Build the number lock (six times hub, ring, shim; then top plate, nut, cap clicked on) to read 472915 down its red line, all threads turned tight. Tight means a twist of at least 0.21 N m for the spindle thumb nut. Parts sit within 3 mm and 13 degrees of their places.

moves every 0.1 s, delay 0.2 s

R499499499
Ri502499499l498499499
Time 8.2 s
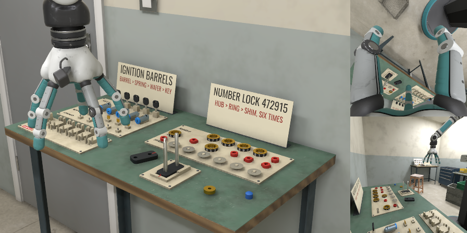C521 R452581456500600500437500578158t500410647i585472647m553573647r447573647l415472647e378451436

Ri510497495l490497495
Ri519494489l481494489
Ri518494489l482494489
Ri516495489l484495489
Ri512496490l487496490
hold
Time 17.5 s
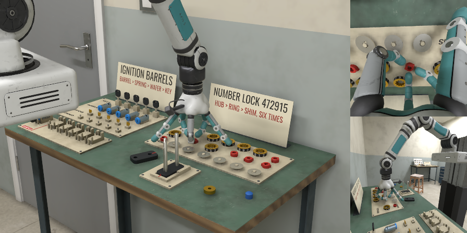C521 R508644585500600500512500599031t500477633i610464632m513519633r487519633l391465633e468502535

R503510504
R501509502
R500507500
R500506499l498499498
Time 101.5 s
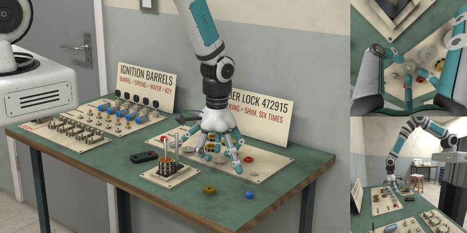C521 R523643552500600500571500571043t500470633i613463629m517524632r482524633l392465634e480494518

Rl498499498
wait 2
R504500499
R507502499
R507504499
R505505500
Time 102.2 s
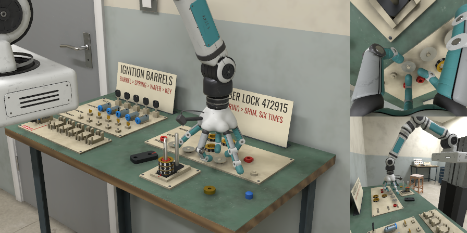C521 R525644552500600500570500571043t500470633i613463629m517524632r482524633l392465634e480496518

R503505500501501499500
R501505499
R499503498500500500500
R499500499
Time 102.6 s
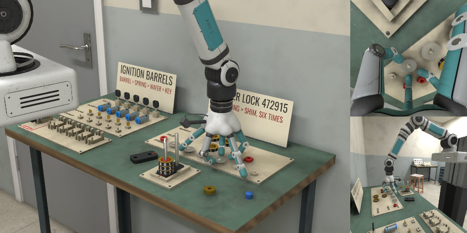C521 R526646552500600500571499571043t500470633i613463629m517524632r482524633l392465634e481498518

hold
Rt500503500m499499500r501499500l495498495
Rt500506500m497496500r503496500
R500499499m495493500r505493500
Rt500505500m497496500r503496500
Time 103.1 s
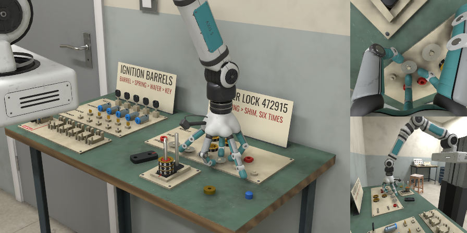C521 R526647552500600500571500571042t500472633i613463629m517524632r483523633l392465633e481498519

Rt500504500m497496500r503496500l496499496
Rt500500499m500499499r501499499
Rt500502498i497501503m499497498r502498498l498500498
Ri494502505m498497497r502498497l501501501
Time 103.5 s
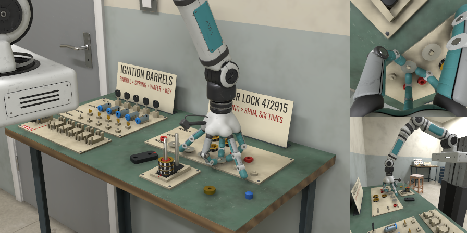C521 R526647552500600500571500571031t500476633i613463629m514520633r486519633l391464633e481498518

R500499499m498498499r501498499l503501502
R500496499i494502505r501499500
R500493499i494502505l501500500
R499491499i495502504
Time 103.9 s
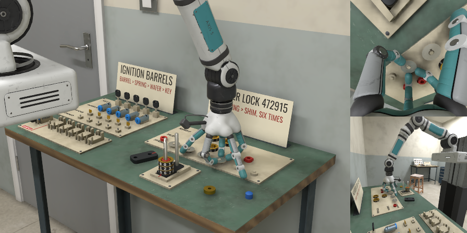C521 R526646552500600500571500571029t500477632i608465633m513519632r487518632l395466636e481498518

R499490498i494502504m499498499
R500488499r501499499
R500484499i497501502
R498475498
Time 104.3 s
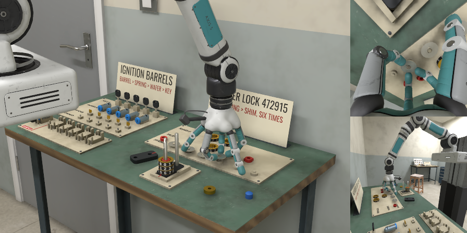C521 R526643552500600500571500571029t500477632i601467638m513519632r487518632l399467639e481496518

R495465497
R489459494
R482459490500499500500
R474463486
